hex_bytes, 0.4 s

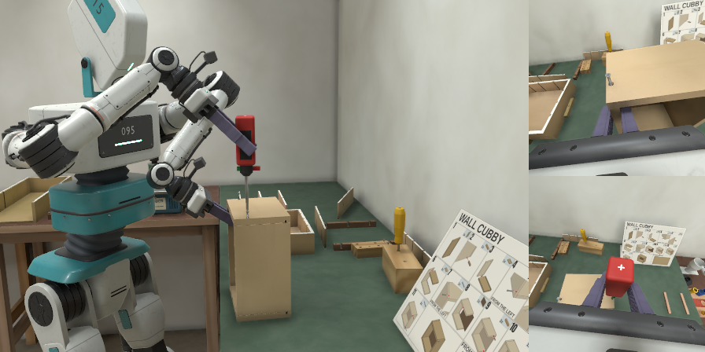R -36 164 1156, 71 70 2, 2 0 -100, 42. L -59 403 1336, 81 57 13, 16 0 -99, 15. Base. Camera 577, 0 20 98, 100 2 0

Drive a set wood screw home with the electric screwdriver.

7D77FE846800800800FD07FC8087FB7FF803807FFF800800800
